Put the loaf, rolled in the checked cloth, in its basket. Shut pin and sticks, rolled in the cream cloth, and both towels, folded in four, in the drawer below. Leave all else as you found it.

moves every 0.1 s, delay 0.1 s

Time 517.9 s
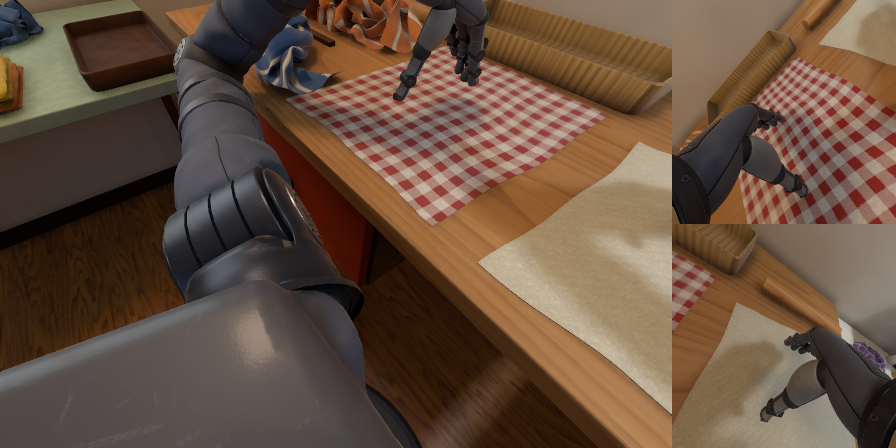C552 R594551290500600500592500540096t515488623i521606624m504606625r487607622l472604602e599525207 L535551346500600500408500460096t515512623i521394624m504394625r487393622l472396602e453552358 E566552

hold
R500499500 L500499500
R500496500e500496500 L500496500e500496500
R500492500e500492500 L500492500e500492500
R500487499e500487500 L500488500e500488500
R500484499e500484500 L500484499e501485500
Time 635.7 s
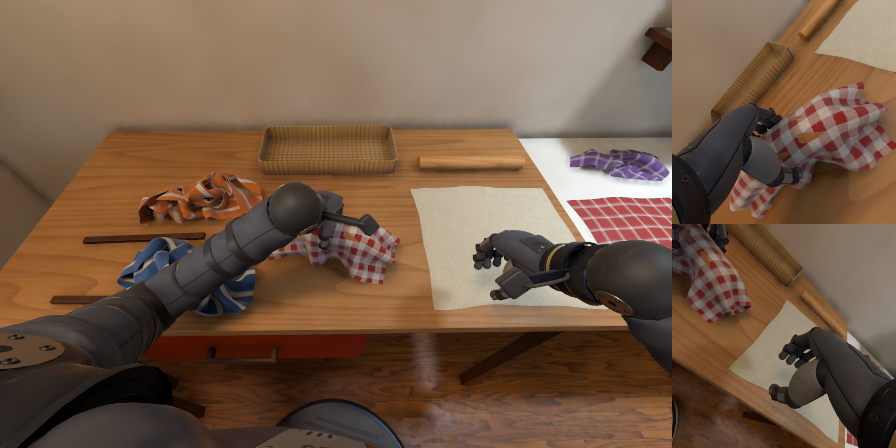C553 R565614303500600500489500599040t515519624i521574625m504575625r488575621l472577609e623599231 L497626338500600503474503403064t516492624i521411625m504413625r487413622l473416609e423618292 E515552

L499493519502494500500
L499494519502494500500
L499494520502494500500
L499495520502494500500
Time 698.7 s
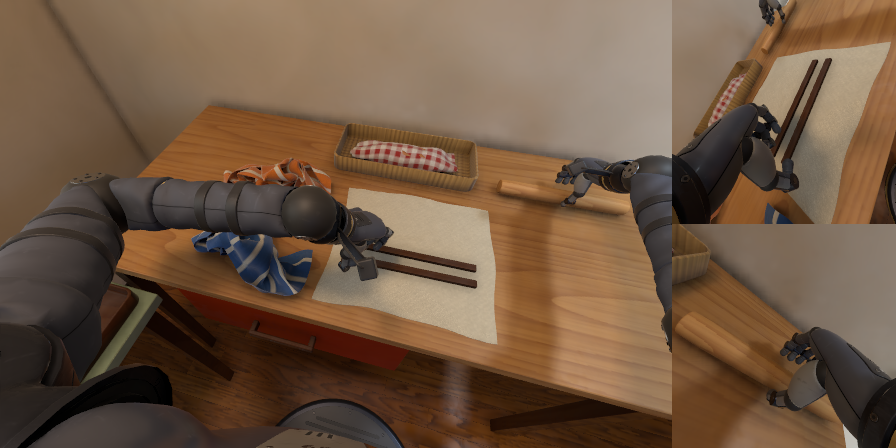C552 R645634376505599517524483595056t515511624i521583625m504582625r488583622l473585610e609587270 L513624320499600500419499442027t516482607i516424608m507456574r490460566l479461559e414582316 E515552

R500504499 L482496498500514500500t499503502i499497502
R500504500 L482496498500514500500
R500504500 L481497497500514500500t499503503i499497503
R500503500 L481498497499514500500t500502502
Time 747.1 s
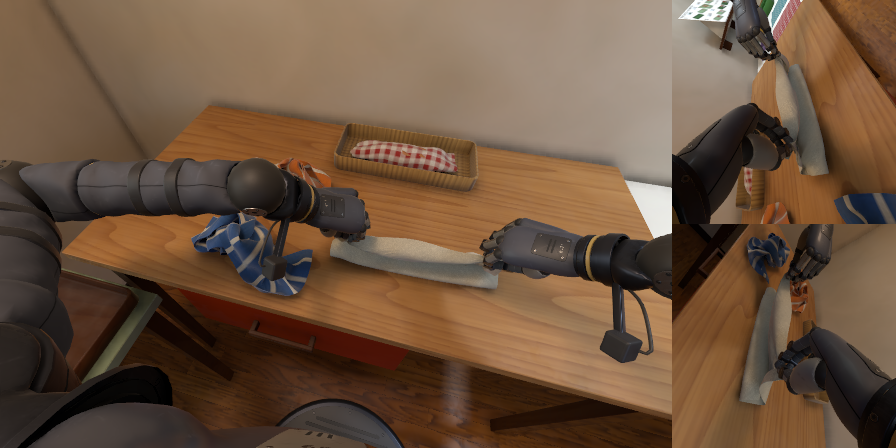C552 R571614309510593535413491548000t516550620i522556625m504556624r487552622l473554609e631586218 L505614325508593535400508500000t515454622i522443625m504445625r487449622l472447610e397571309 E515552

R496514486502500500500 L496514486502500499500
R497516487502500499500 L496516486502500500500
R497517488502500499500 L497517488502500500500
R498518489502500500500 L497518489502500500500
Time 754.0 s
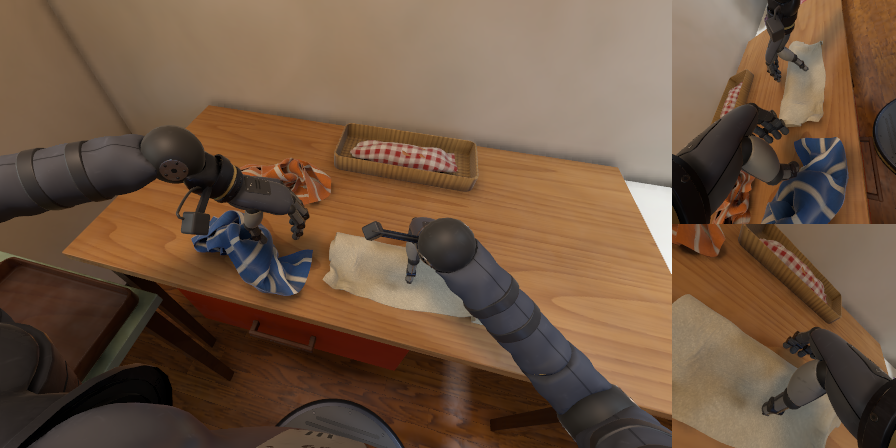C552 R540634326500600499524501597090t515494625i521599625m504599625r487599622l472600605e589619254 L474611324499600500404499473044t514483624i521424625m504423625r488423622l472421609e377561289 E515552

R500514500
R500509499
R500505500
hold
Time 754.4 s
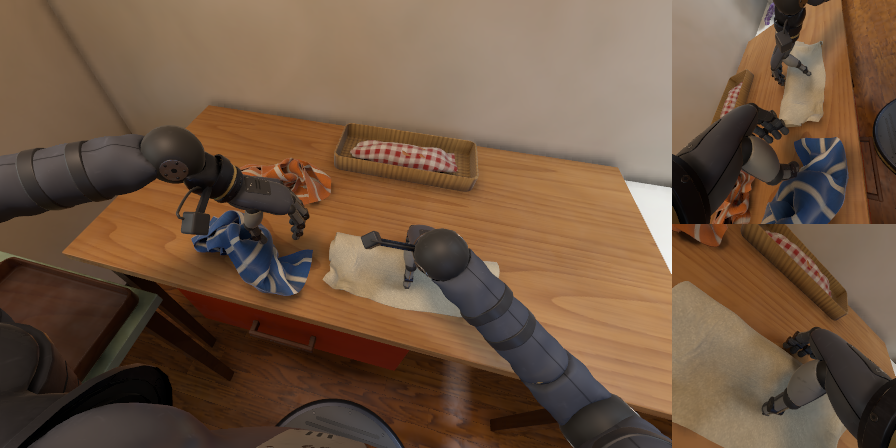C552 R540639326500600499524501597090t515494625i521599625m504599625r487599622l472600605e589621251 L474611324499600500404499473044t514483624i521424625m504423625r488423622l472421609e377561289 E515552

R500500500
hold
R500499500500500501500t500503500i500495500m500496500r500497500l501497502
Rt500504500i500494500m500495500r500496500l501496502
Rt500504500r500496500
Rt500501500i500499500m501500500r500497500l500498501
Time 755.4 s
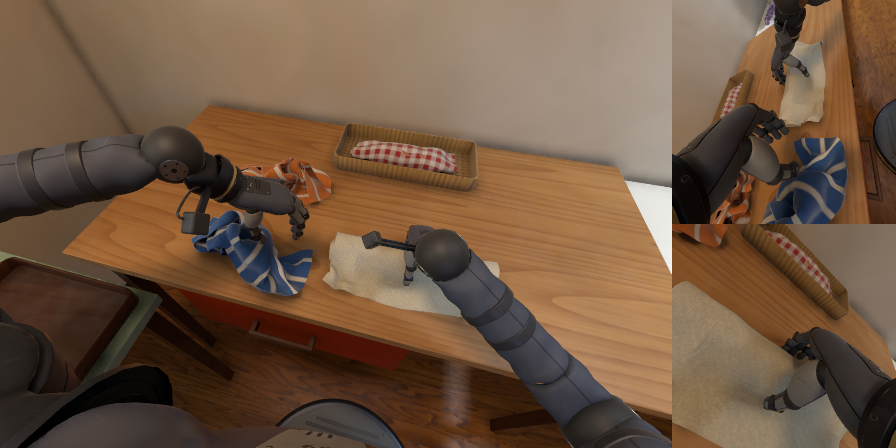C552 R540639326499600499524501597076t515502625i521591626m504593625r487594622l473595607e589621251 L474611324499600500404499473044t514483624i521424625m504423625r488423622l472421609e377561289 E515552

Rt500501499i500497500m500495500r500496500l500497501
hold
Rt500503500
Rt500510501i500496500m500497500r500494500l499497500
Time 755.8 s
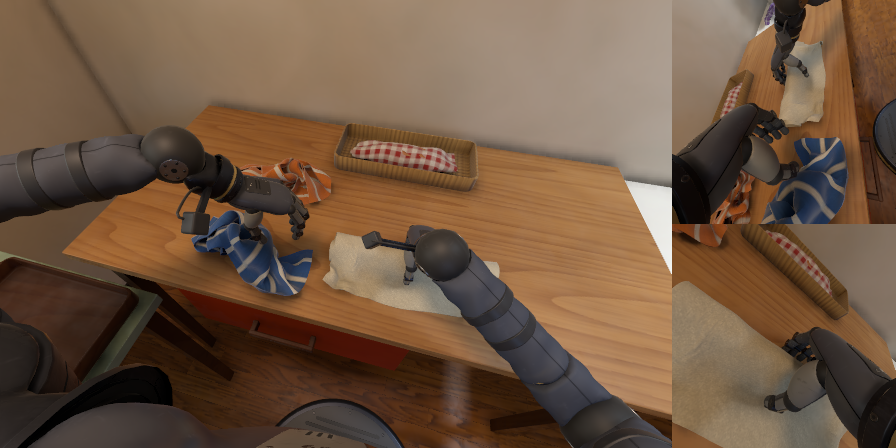C552 R540639326499600499524501597071t515503624i521588626m504589625r487589622l473589609e589621251 L474611324499600500404499473044t514483624i521424625m504423625r488423622l472421609e377561289 E515552

Rt500503500i500498500m500497500r500497500l499499500
Rt500503500i500497500m500495500r500496500l499499499
Rt500501500i500497500l499502499
Rt500508500i500496500r500495500l499499498
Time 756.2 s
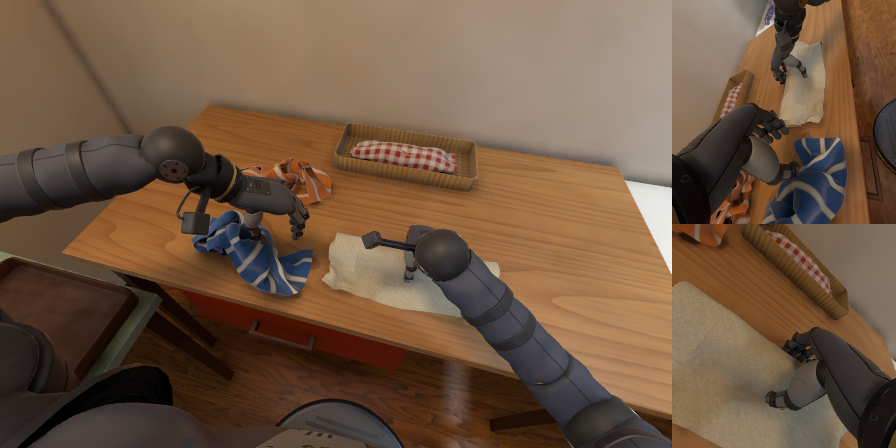C552 R540639326499600499524501597063t515508625i521586626m504586626r487586622l473584611e589621251 L474611324499600500404499473044t514483624i521424625m504423625r488423622l472421609e377561289 E515552

Rt501518498i500491499m500495499
Rt502527496i500487499m500493499r500496500l499498498
Rt502527495i500486498m500491498r500494500l500498499
Rt501527495i500485498m500490498r501497499l500497500
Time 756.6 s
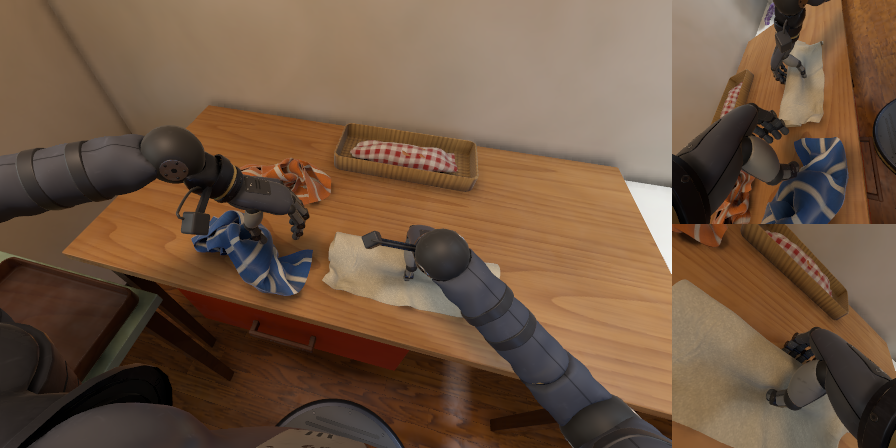C552 R540639327499600499524501597057t516512625i521583626m504584625r487584622l472582609e589621251 L474611324499600500404499473044t514483624i521424625m504423625r488423622l472421609e377561289 E515552

Rr501497499
Rr501497499l500498500
Ri500485499m500490499
hold
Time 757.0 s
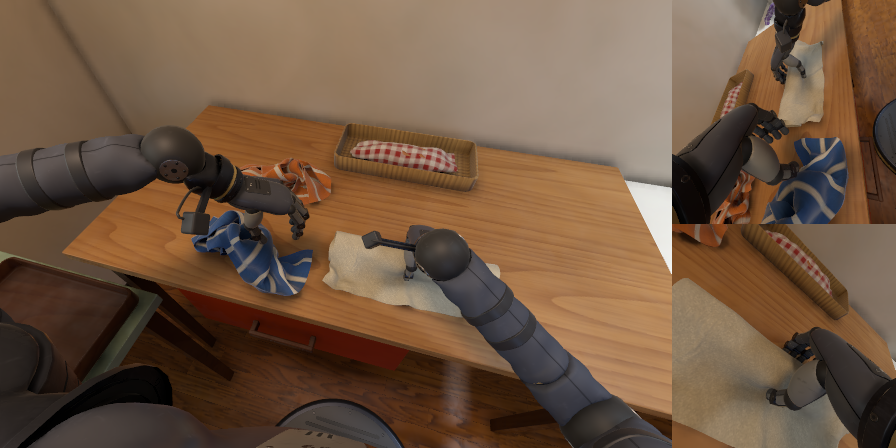C552 R540639326499600499524501597056t516512625i521583625m504583625r488584621l473579609e589621251 L474611324499600500404499473044t514483624i521424625m504423625r488423622l472421609e377561289 E515552

hold
Ri499485498
hold
hold
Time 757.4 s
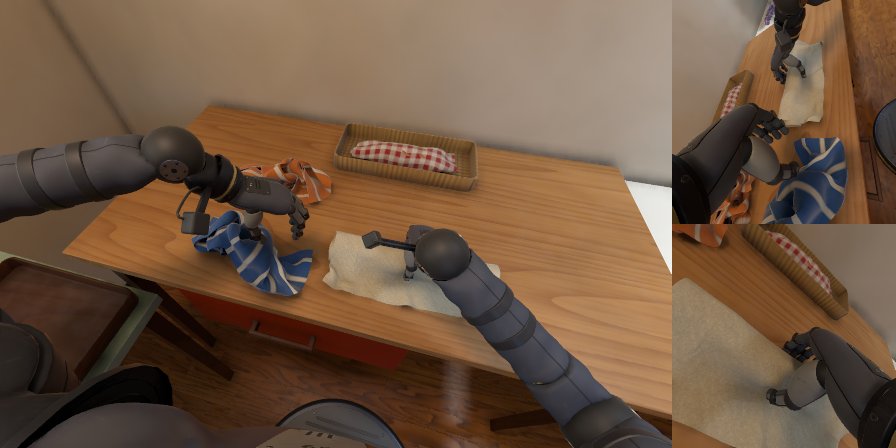C552 R540639326499600499524501597056t516512625i521582625m504583625r488584621l473578609e589621251 L474611324499600500404499473044t514483624i521424625m504423625r488423622l472421609e377561289 E515552

Ri500485498r500496500
Rt501528494
Rl500499500
hold
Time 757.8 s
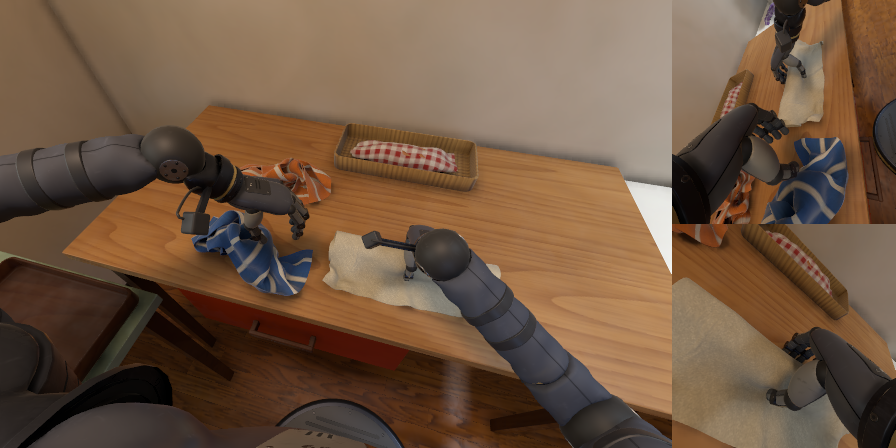C552 R540639326499600499524501597055t516512624i521582625m504582625r488583621l473578609e589621251 L474611324499600500404499473044t514483624i521424625m504423625r488423622l472421609e377561289 E515552

Ri500484498m500490498
Rt501527494i500484498m500490498r500497500l500498500
Rr500497500
Rt502528494r500497500l500498500
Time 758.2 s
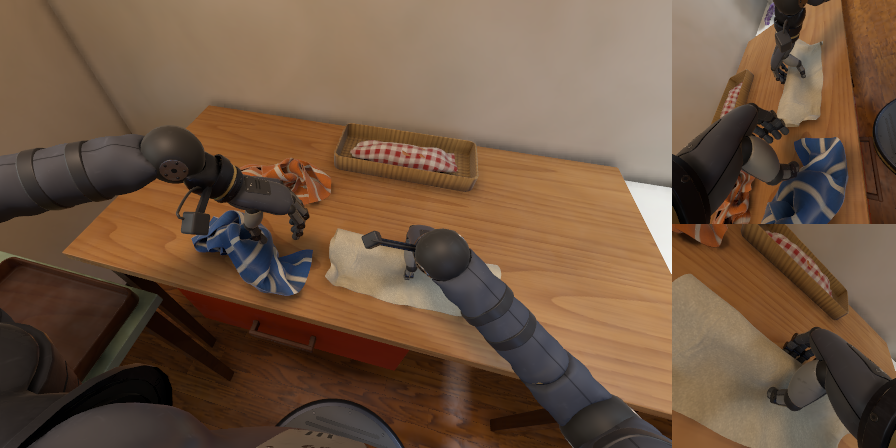C552 R540639327499600499524501597047t515516624i521579625m504579625r488581621l473577609e589621251 L474611324499600500404499473044t514483624i521424625m504423625r488423622l472421609e377561289 E515552

Rt502525495i499485498m500491499r500497500l500497500
Rr500497500
Rr500497500
Rt502527494m500491498r500497500l500498500
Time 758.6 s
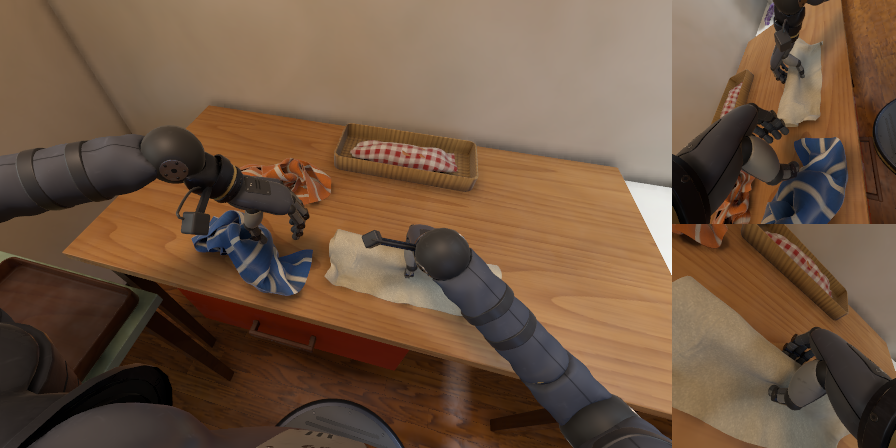C552 R540638327499600499524501597045t515517624i521577625m504577625r488578622l473574609e589621252 L474611324499600500404500473044t514483624i521424625m504423625r488423622l472421609e377561290 E515552

R501501500i500486497r500497500
R501498500501501499500r500497499
R501494501r500496499
R500491501i500486498l500499500
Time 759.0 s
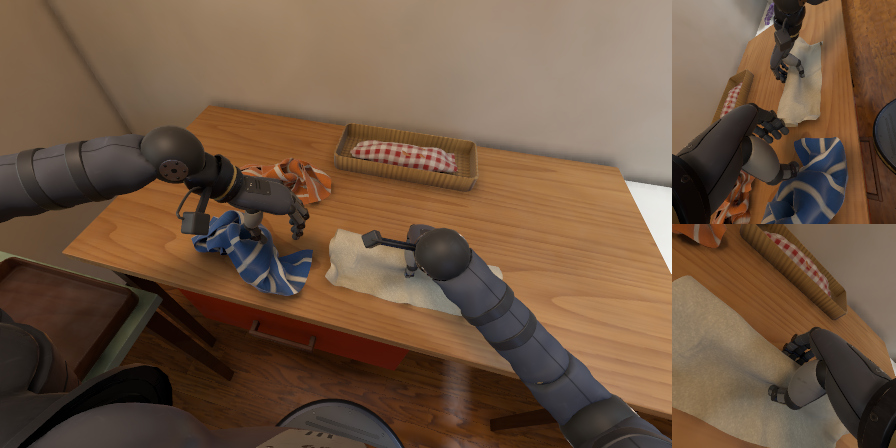C552 R540638326500600500525500597043t515518624i521576625m504576625r488577621l473573609e589621251 L474611324499600500404499473044t514483624i521424625m504423625r488423622l472421609e377561289 E515552

R500488501m501491498l500499500
R501487500t502527493i500485497
R503487500l500498500
R505487500
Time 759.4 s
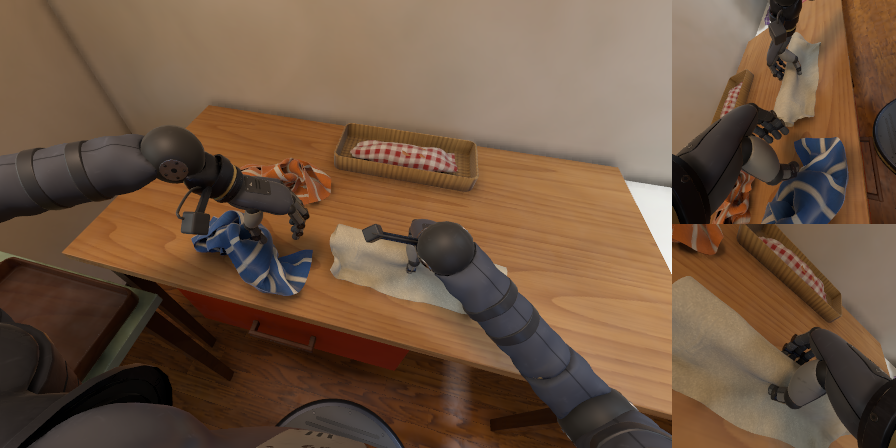C553 R540634327500600500525500597042t516519624i521576625m504576625r487576621l473573609e589620253 L474611324499600500404499473044t514483624i521424625m504423625r488423622l472421609e377561289 E515552

R507488500
R508490500
R507492500
R505494500
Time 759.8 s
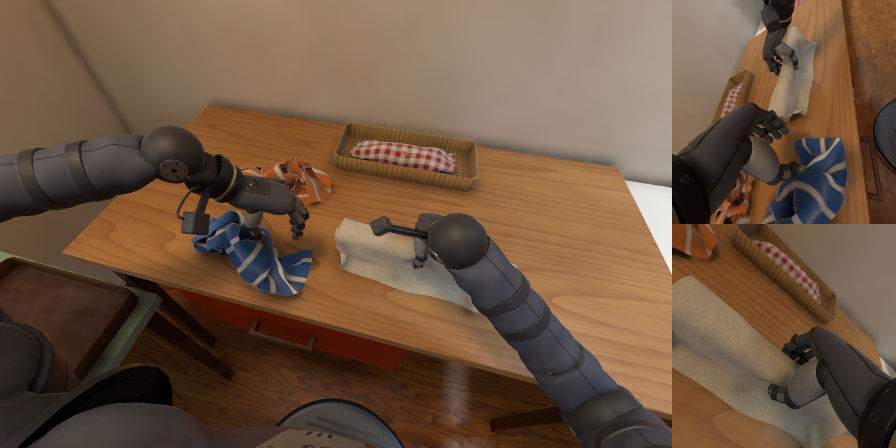C553 R543630327500600500525500597042t517519624i521576625m504576625r487576621l473572609e590619254 L474611324499600500404499473044t514483624i521424625m504423625r488423622l472421609e377560289 E515552

hold
hold
hold
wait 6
R503496499
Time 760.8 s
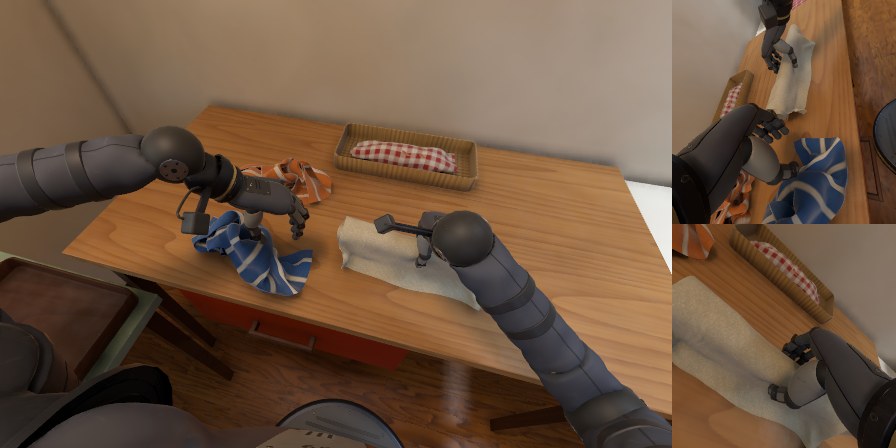C553 R544629327500600500525500597042t517519624i521576625m504576625r487576621l473572609e591618254 L474611324499600500404499473044t514483624i521424625m504423625r488423622l472421609e377561289 E515552

R507493499
R511489499e510494501
R514486499
R517484499
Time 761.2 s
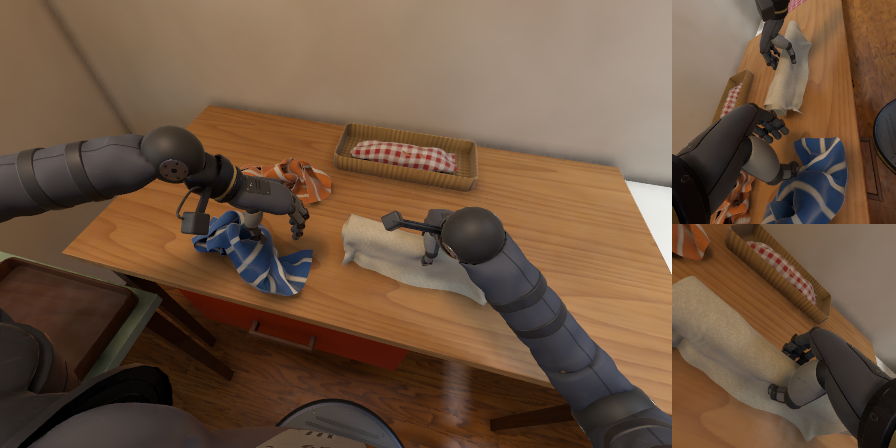C553 R547626326500600500525500597042t517519624i521576625m504576625r487576621l473572609e593617254 L474611324499600500404499473044t514483624i521424625m504423625r488423622l472421609e377561289 E515552

R518484498
R519486498
R519488497
R520492497
